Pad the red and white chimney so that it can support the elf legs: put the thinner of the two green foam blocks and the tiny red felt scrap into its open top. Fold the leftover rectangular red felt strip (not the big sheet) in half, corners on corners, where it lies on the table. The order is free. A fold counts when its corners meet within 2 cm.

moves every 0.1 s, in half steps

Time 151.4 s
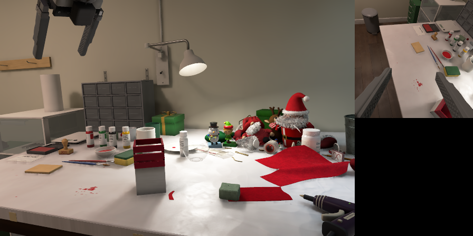C509 R442484383447563557567490573080e450392284

hold
R513510502500504500500
R531524504499512501496
R554542507499522501500
R570558510500528503497
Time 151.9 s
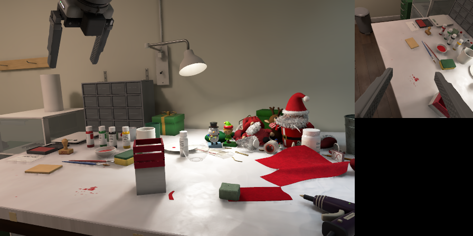C509 R448489384452563561573491568076e452393287

R583568512500532503500
R586570512500534503500
R586570509499534501500
R585572510499534501497
R583572512500534503500
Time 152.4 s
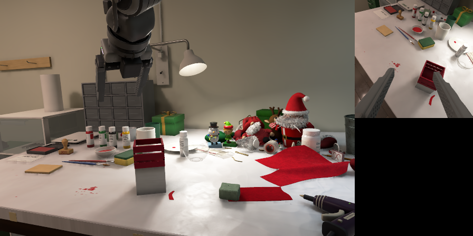C509 R472509387472562573591493541070e460397302

R585572510500534503500
R585574510500532503500
R583574512500532503500
R582574510500532503500e534552570
R580574509500534503497e532556569
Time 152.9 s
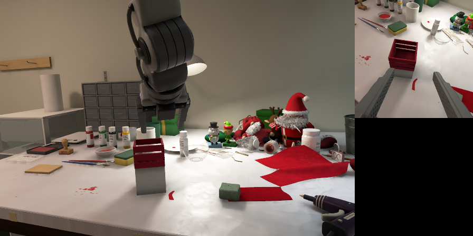C509 R494529390492562578599497513070e472409320

R580576512501534501500
R582576510500532500500
R582576510501532501500
R579576510501532501500
R576576510501532501500
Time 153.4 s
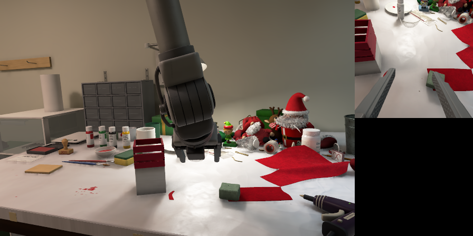C509 R515549393514561578599498484067e482426335

R576574510500530503500
R566566509501526501500
R551550507501520501500
R528528503501514501500
R513510502
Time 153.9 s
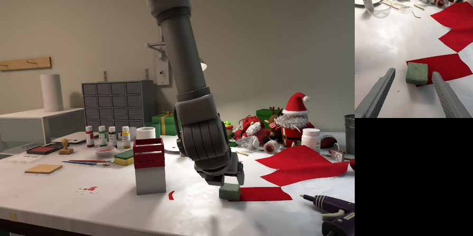C509 R528562394526561575594500467067e488441342

hold
hold
R500502500
R506512497499502499500
R511524497500502500497
R514536514500502500500
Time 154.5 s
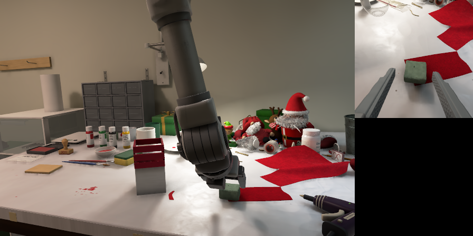C509 R529564394528561574594500465064e489443343

R516542532500502500497
R512536533
R508526523500500500497
R503512511
hold
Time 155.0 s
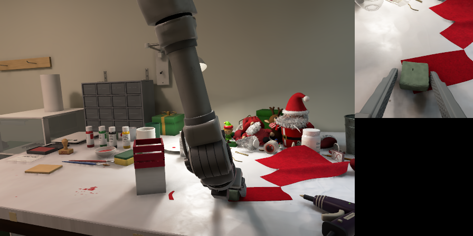C509 R532572400528561574593500464058e490451346

R500500500
R500500500500500500497
hold
R500500500500500500497
hold
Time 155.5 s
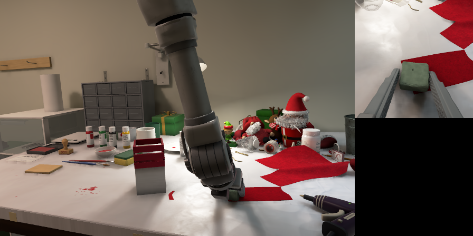C509 R532572400528561574593500464052e490451347

R500500500500500500497
hold
R500500500500500500497
hold
R500500500500500500497
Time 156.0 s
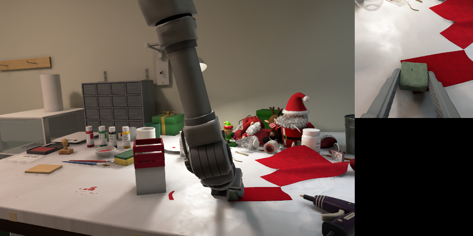C509 R532572400528561574593500464047e490452347

hold
R500500500500500500497
hold
R500500500500500500497
R500496500
R499476501496498501497e487472495
R496452501491494503500
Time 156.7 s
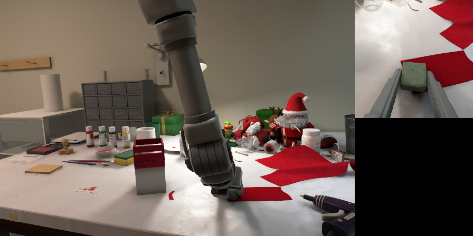C509 R532570400528562574594500465043e489450346

R486436505489482503497
R479434507486472505500
R472442508486466505497
R472454508487464504500
R470464509487464501497
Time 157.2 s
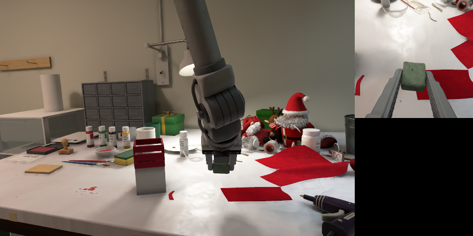C509 R526555402508571570599500488041e491433336

R470464509489464500500
R470464509489462500497
R472466508489462500500
R470466509489462500497
R469466508489462497500
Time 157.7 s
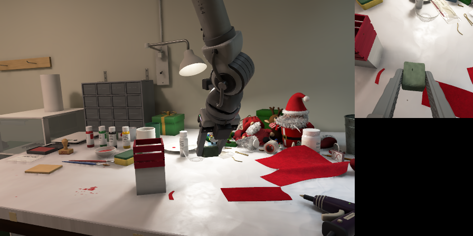C509 R519546405487577562598500521039e490428331

R469466508489462497497
R467466509487464495500
R464468509487464495500
R459468512487464493497
R454472513487466493500
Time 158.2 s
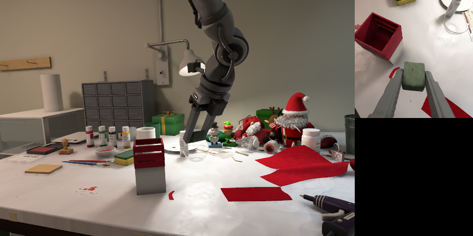C509 R510537407473584546586500551038e482425334

R444474517486466491500
R434480518485468490497
R420486524483470485500
R409494526483474483500
R406502529483480483500
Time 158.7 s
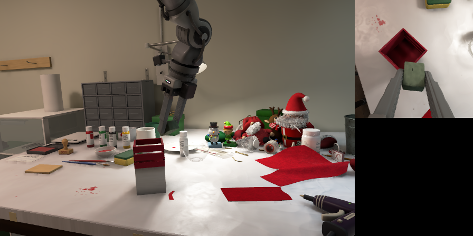C509 R494533412472592528570500572037e468424340

R420506524486486486497e429508524
R442504517490492490500e444508517
R470502509
R491502503499498499500
hold
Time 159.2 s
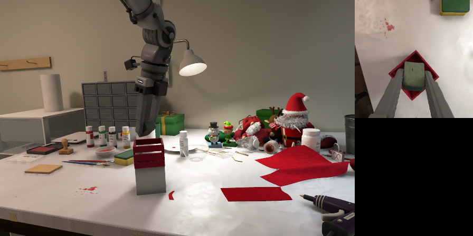C509 R478534416479596517563500578036e456426344

hold
R503516500
R506536500500498500500
R504550499
R501552499
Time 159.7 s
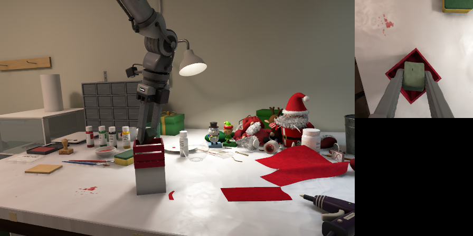C509 R479540416478596517562500578036e458429346

R500548500
R500542500500500500515
R503524500
R501510499
R500500500
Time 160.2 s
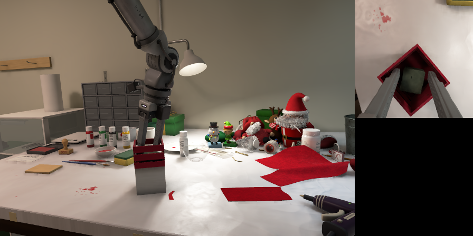C509 R479548416478596517562500578051e459433348

hold
hold
R500476500
R501450499501500501497
R506428492504504504500
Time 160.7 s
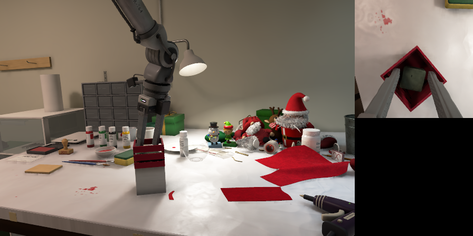C509 R479543416478596517562500579048e459430347

R516426482507510507500
R525450471511518512500
R533480463515524516495
R536500457518526519500
R538504456518526519500e550478463
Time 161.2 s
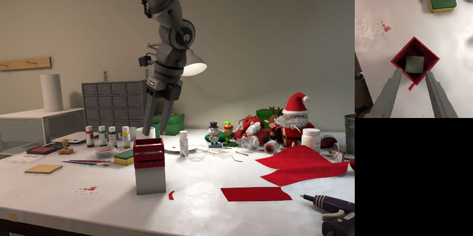C509 R486533408472590532574499567043e467419336

R536506457519526517500
R535508461521526516495
R533512463522526515500
R529522467521526513500
R522532474522526512500
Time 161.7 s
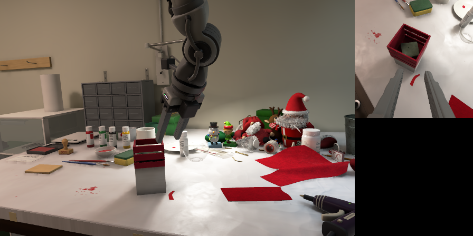C509 R495536398470578555588500548038e481417326

R516542479522526512500
R509560492524526510500
R500576503524524508497e552570534
R493590510524524508497e543590551
R488592514522524506500
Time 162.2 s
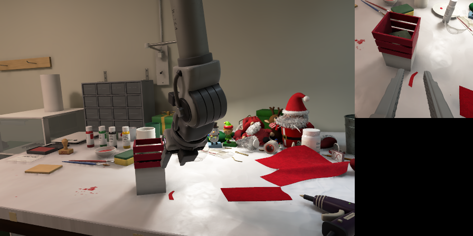C509 R496553397478562576596501527035e495431331

R490578512518522502500
R494554508514516500500
R496528504
R500510503
hold
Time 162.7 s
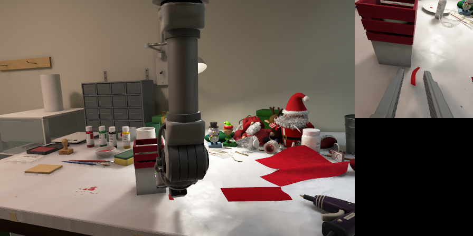C509 R494565399487553583599500516035e499446338

hold
R500518511
R498534521
R497540520
R497532511
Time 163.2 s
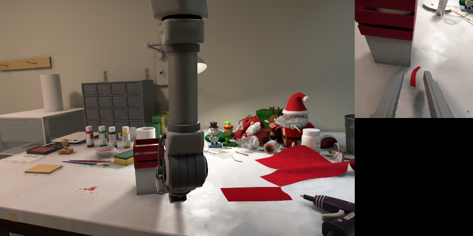C509 R494571402487554583599500516035e499452340

R498520504
hold
hold
R500504500500500500481
hold
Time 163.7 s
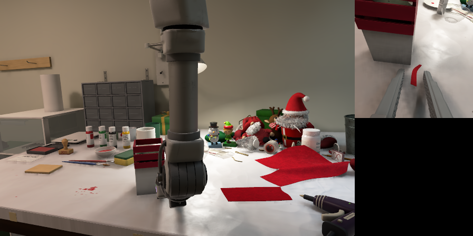C509 R494573402486553584599500516027e500454341

hold
hold
R500504503497500500483
hold
hold
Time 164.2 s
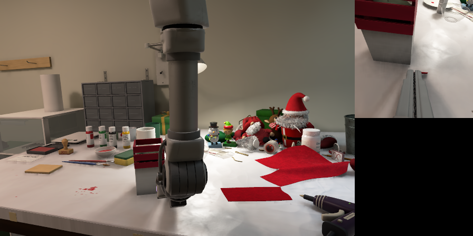C509 R494573402487553583599500516002e500454341

R499504501
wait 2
R500480494497500500500
R502452487493500498500
R503418483486504497500
R502400482477510497500
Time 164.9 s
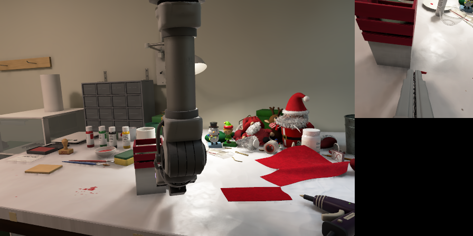C509 R494564400488558581599500515002e497442337

R502394482470514498500
R502392484468518498500
R497400491466518499500
R490412501465518501500
R484434518466518499500
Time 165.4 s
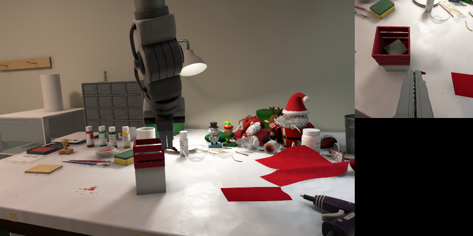C509 R494540397498576565600501502002e480412320

R477454536469518499500
R463476557470518501500e545522501
R453494572470518504500e526542544
R445506569473514504500e504546565
R456508556480510502500e496540556
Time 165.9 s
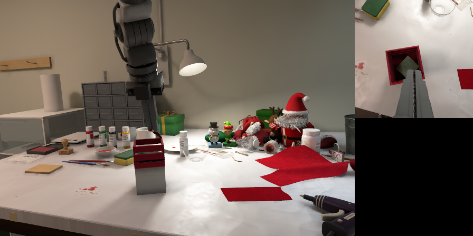C509 R484532412506592538599500485002e486417323

R475504532489508503500
R488502514
R499500501500500500500
hold
hold
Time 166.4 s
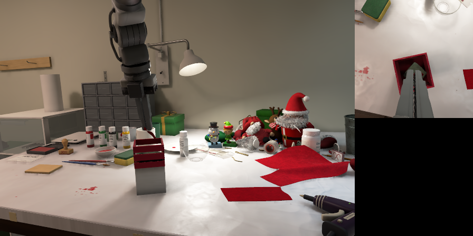C509 R480532416506594534598500482002e486420327

hold
R500514500
R500530500
R500544500
R500546500
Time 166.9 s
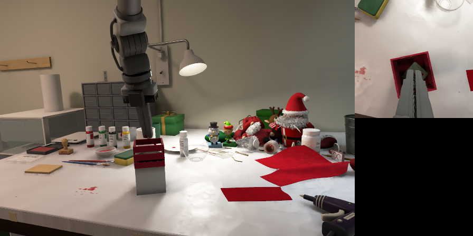C509 R480539416506594533598500482002e486423330

R500542500
R499532501500500500523
R500520500
hold
hold
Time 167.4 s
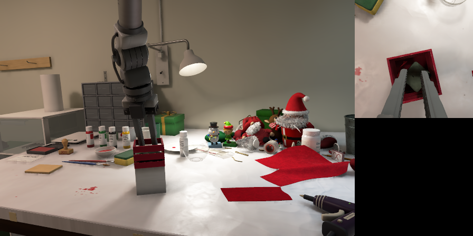C509 R480545416506594534598500482025e485426333

hold
hold
hold
R500476500
R504452499500500500515
R527442494497498500500
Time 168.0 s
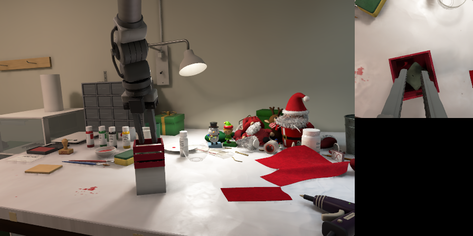C509 R480540416506594534598500482026e486424331

R557454487491496503535
R582476482489494503500
R595502478486492502521
R601522478484492501500
R601532478486492502506
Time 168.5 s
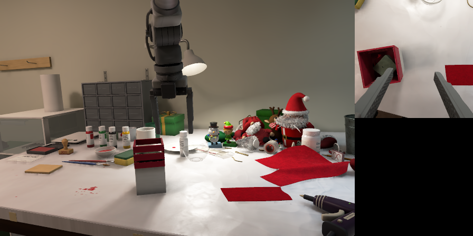C509 R498535412504597525599500486074e500429323

R598542478486492502500
R592550478487492501500
R588558479486494500500
R584562481486494500500
R582566482489494500500e525568515
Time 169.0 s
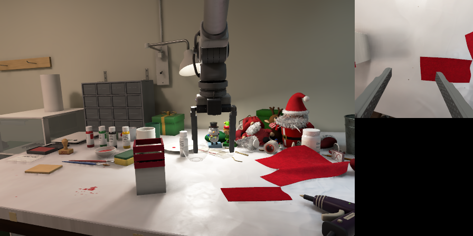C509 R525549406500599511600500494080e512446324

R584566481489494500500e522572515
R582564482489494500500e518576519
R578562483489494500500
R561550486490494498500
R546536490493496498500
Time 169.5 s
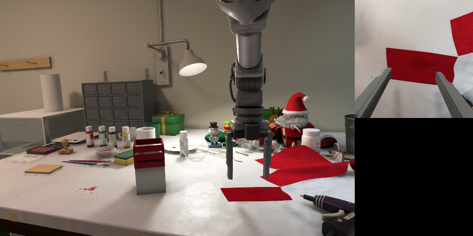C509 R545565401499600501600501499080e516465329

R523518495
hold
hold
hold
R500518503
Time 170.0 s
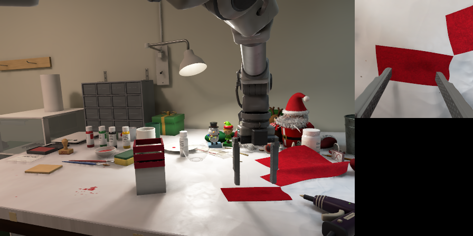C509 R548567400500600500600500500080e516469329

R500536503
R499540501
R500528500
R500516500
hold
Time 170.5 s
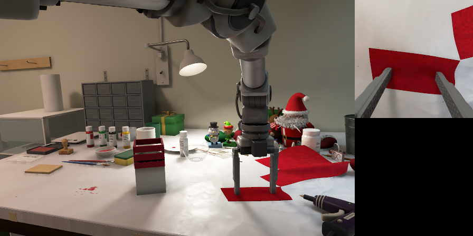C509 R548574401500600500600500500080e516474331

hold
R500504500500500500490
R500504500500500500490
hold
hold
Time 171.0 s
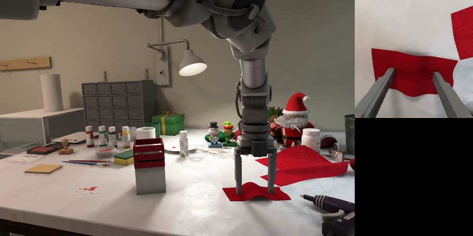C509 R548574401500600500600500500070e516474331

R499504499500500500492
hold
hold
hold
R500504500500500500492
hold
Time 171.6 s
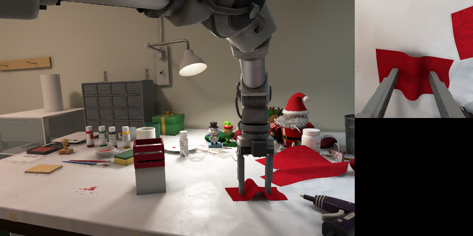C509 R548574401500600500600500500054e516474331

hold
hold
R499500499499500501495
R499494499
R500486500500500500494
R500480500
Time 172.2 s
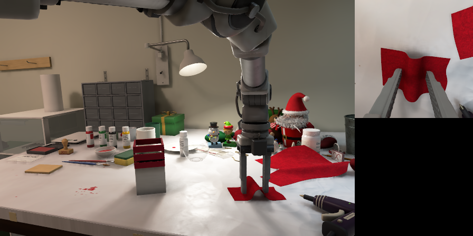C509 R548573401500600500600500500044e516473330

R500478500500500500493
R500478500
R500478500500500500490
R500480500500500500490
R500482500500500500490
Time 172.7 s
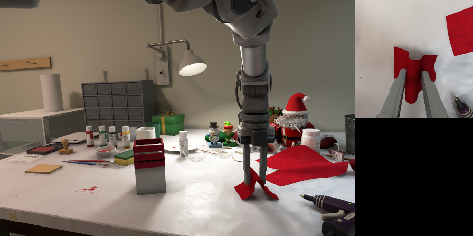C509 R548567401500600500600500500027e516469329

R500482500500500500490
R500484500500500500492
R500484500
R500486500500500500494
R500488500
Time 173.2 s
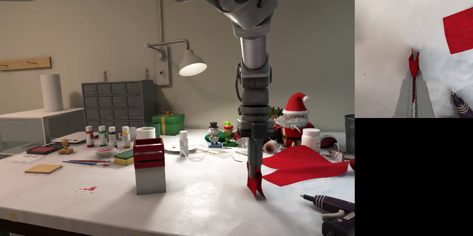C509 R548563401500600500600500500003e517466329

R500492500
hold
R500498500
hold
hold
R503500500499500493500
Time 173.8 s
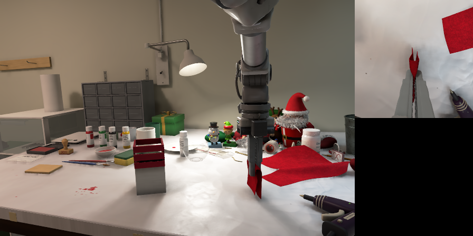C509 R548562401500600500600500500003e516465328

R508500500500500483500
R511500500501500475500
R516500499499500467500
R516500502499500465500
R517500500501500463500
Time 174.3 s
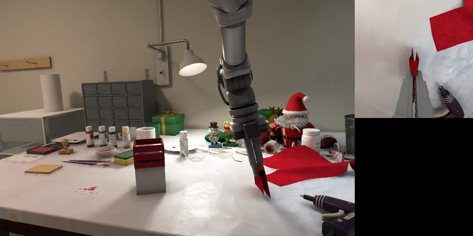C509 R552562401526596500596474500003e512458331

R511502500501500463500
R503506500499500465500
R484510501499500465500e435480548
R472514499501500466500
R462516501499500473500
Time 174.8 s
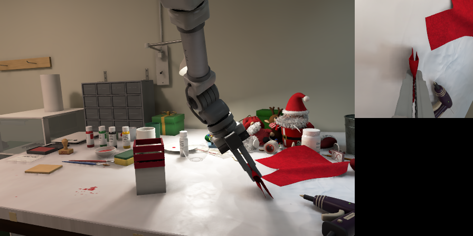C509 R549565401554584500584446500003e498451341

R463520499500500483500
R465522501500500492500
R467520501500500497519
R480512500
R490504498499500501532
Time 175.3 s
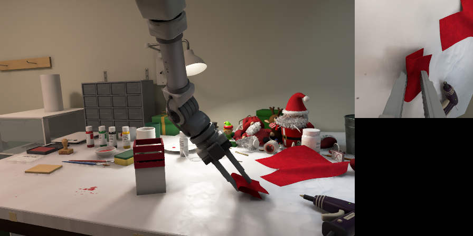C509 R541569401559581500581441500029e490452347

R494498500
R493494501500500500524
R489494500500500503500
R486494500500500508500
R480496500500500514500
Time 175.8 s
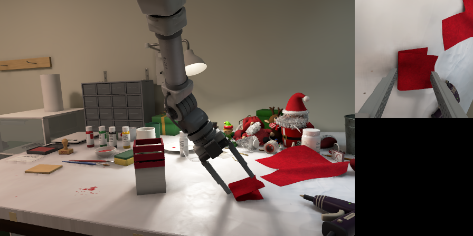C509 R539567401555583500583445500060e491451346

R475500499501502518500
R472500499504508524500
R475496499508516528500
R483488500511522526500
R493484501511526523500
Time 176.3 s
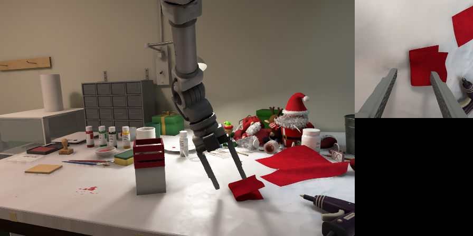C509 R533566401537593500592463487060e498448340

R496482501511530520500
R497484500509532519500
R497488500510532516500
R499494499508534514497
R500498500508534512500
